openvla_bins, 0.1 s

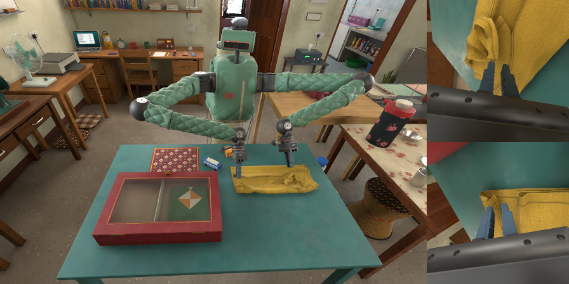R 128 171 1015, 2 100 -3, -5 3 100, 14. L 408 123 1064, 14 99 -1, -20 4 98, 13. Base. Camera 813, 3 -78 -63

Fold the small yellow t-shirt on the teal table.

128 119 125 134 128 128 63 129 120 125 134 132 133 61 128 128 128
